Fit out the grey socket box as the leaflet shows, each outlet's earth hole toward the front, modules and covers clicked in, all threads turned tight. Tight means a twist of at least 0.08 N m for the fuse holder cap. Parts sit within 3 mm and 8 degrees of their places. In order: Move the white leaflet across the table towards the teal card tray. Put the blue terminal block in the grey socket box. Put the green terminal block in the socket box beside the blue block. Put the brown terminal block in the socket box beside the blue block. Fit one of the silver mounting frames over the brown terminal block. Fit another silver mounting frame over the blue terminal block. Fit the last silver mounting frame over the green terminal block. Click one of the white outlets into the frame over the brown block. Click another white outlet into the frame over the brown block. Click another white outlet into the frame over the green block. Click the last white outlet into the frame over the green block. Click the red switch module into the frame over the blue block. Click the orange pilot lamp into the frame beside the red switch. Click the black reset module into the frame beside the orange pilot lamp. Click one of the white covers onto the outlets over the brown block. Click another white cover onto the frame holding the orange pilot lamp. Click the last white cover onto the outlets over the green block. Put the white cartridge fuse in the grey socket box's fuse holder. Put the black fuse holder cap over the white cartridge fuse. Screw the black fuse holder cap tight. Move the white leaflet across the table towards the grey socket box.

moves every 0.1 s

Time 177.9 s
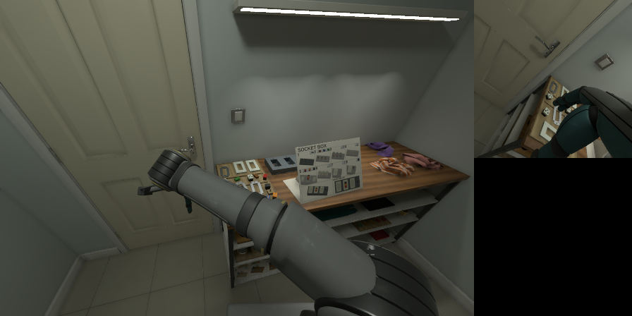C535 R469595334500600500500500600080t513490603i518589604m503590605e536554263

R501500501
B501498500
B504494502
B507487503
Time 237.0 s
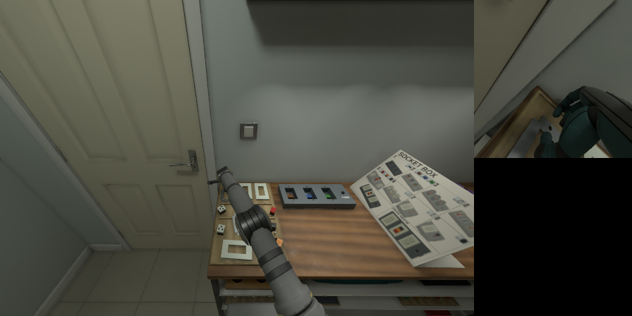C535 R487666414500600500507500600015t514520591i514559591m505537563e514603316

R502498500
hold
hold
hold
R501504500
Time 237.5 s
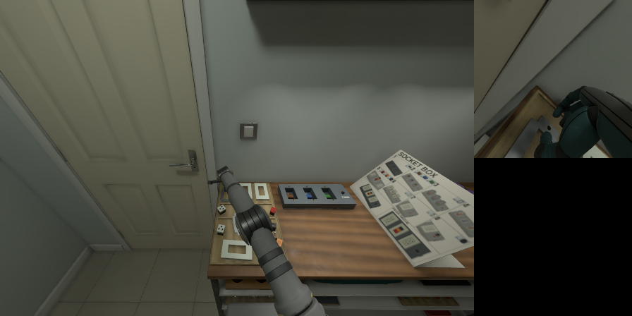C535 R487666414500600500507500600015t514520591i514559591m505537563e514603316

R501508500
R502511500
R502511500501499500500
hold
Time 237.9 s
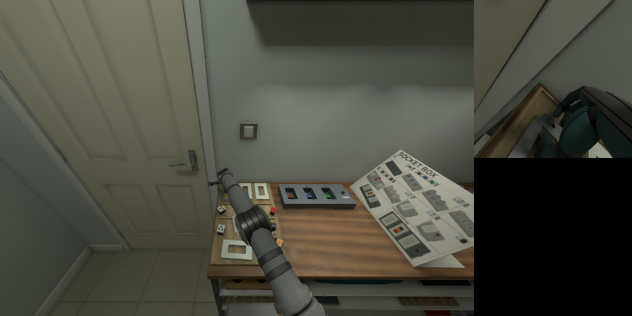C535 R487669414500600500507500600015t514520591i514559591m505537563e514604316

R501504500
hold
Ri500500501
hold
Rt501503500i500498501
Rt500505500i500495501
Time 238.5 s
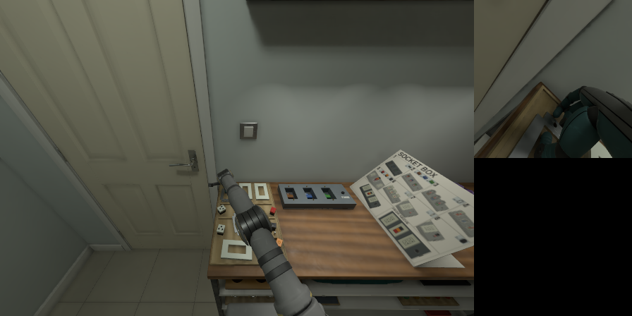C535 R487670415500600501506499600015t514520591i514559591m505537563e514604316

Ri500495500
Rt500503500i500495500
Ri501495500
Rt501502500
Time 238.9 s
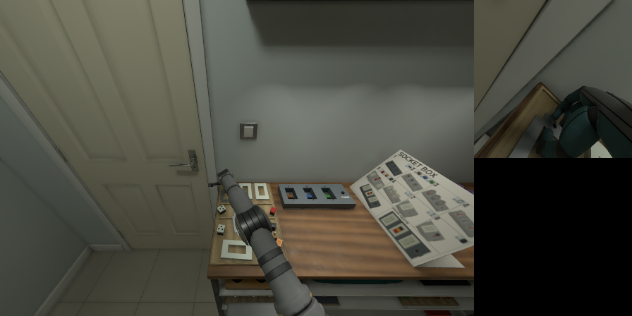C535 R487670415500600501506499600008t514524591i515554591m505536563e514604316

Rt500499499i500498499
Rt501505497i501495497m500500498
Rt501510495i502490495m500500497
Rt501511495i502490495
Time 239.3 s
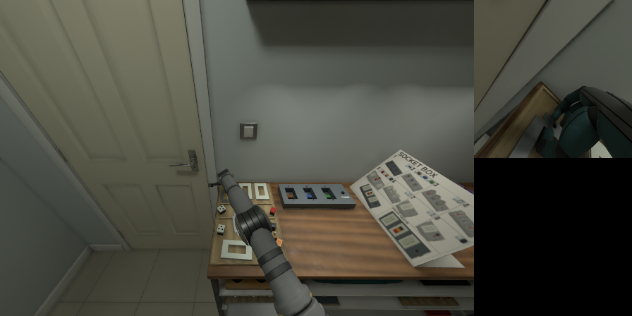C535 R487670415500600501506499600007t515525590i515552591m505537561e514604316

Rt501512495i502488495m500500497
R500499500t501512495
R500497500m500500497
R500494500
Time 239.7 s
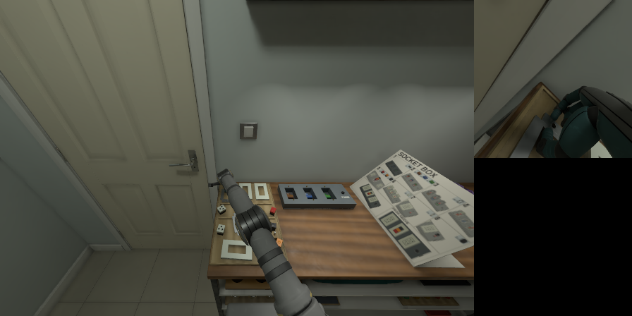C535 R487670414500600500506500600006t515525591i516552591m505537557e514604316

R501491500
R501488500t501513494m500500498
R501484499
R501474500
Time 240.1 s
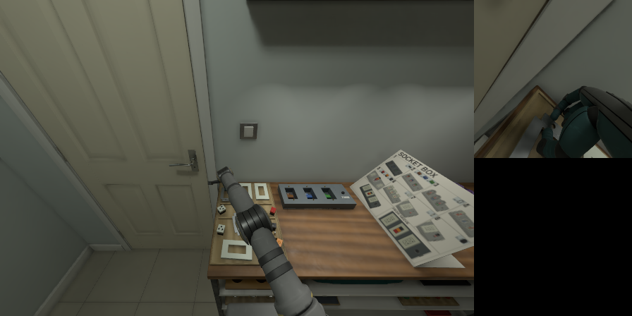C535 R487666414500600501506499600006t515525591i516552592m505537555e514603315

R503463499i501488493m500500498
R511452499499500500500
R522448498
R540452498498499501500t501513493i502489494m500501499
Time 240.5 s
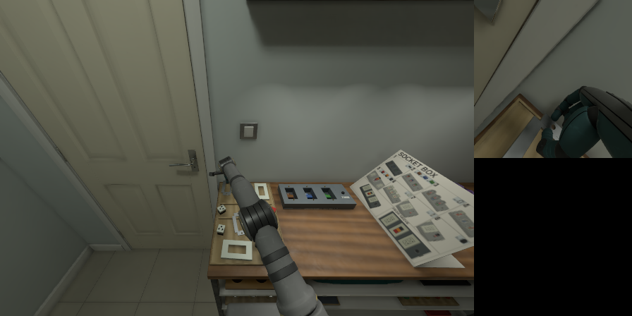C535 R491650414500600500506500600007t515525591i515551591m505537553e516595314

R556462496
R570475495498498502500
R578486494498498501500
R581494494497498501500
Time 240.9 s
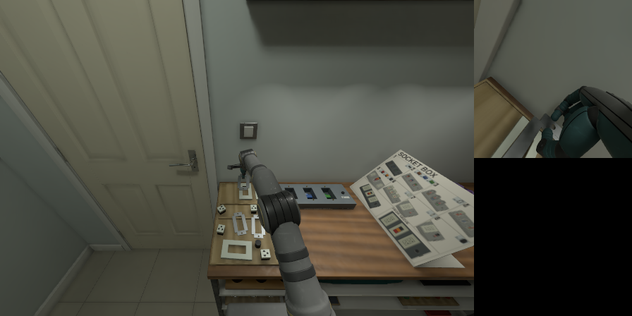C535 R514642413498600498504502600007t515525591i515551591m505538553e527583311

R582498495497499501500
R582499495497499502500
R582500495498499502500
R582499495498498502500
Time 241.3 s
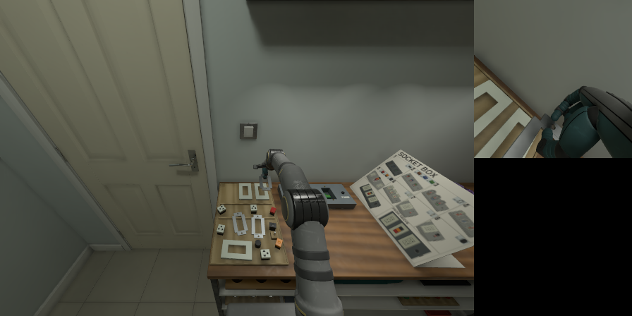C535 R542642411496600495503505600007t515525591i515551591m505538553e541579310

R580501494498498501500
R576505495498498501500
R568512495498499501500
R552519496498499501500
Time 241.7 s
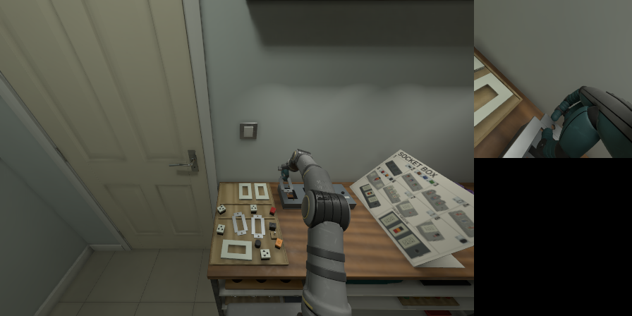C535 R566644409495600493500507600007t515525591i515551591m505538553e554581311

R536523497
R518518499
R508510500
hold
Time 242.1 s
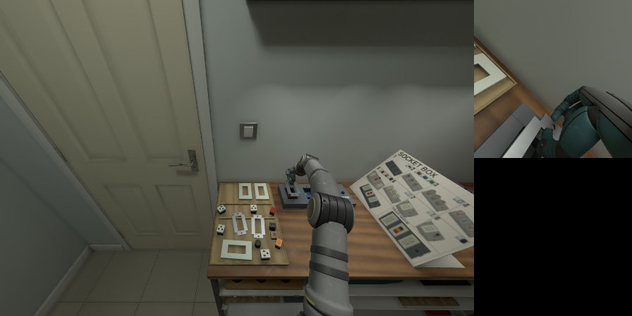C535 R573650409495600492500508600007t515525591i515551591m505538553e559586312

hold
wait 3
R499500499
hold
hold
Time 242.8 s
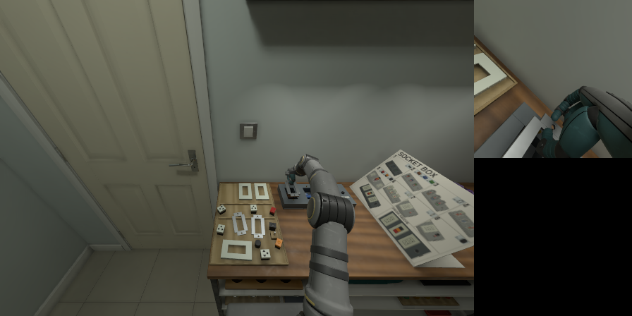C535 R573650409495600492500508600007t515525591i515551591m505538553e559585312

R500499500
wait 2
R500502500500499502500
R501506501499499503500
R501512501498498505500
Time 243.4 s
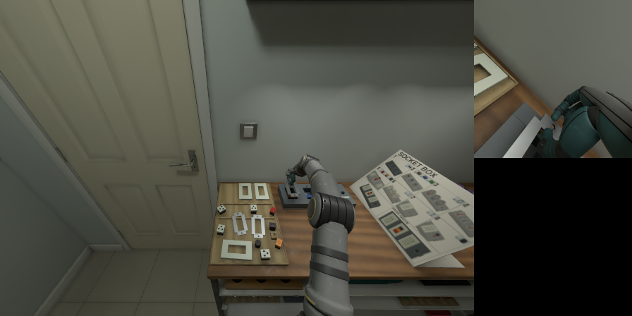C535 R573651409493599491499509600007t515525591i515551591m505538553e560586312

R501516502497498506500
R500515501497498506500
R501512501498499505500
hold
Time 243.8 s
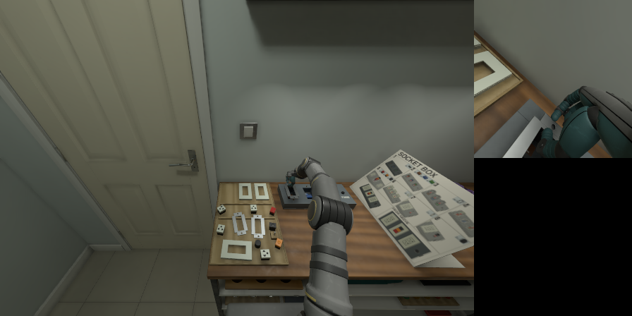C535 R573656409487598488496511599007t515525591i515551591m505538553e562592314

hold
hold
hold
R500499499503500500500
R500498498505499500500
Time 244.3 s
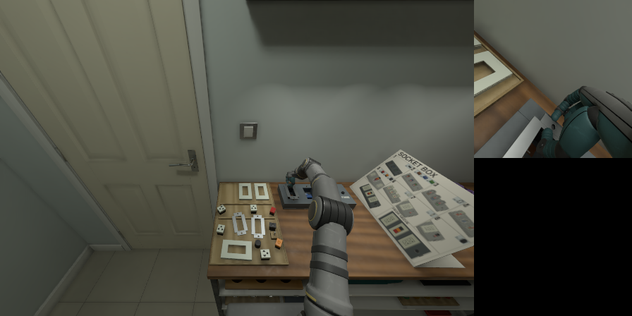C535 R573657409486598489496511599007t515525591i515551591m505538553e563592314

R500499498505499500500
R500502499503500500500
R500505500
R500506500499500500500
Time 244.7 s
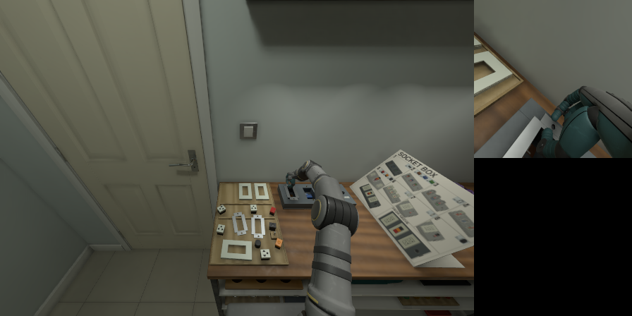C535 R573657409486599493496506600007t515525591i515551591m505538553e564590313

R500506500497498500500
R500506500495497500500
R500505500496498500500
R500503500498502500500
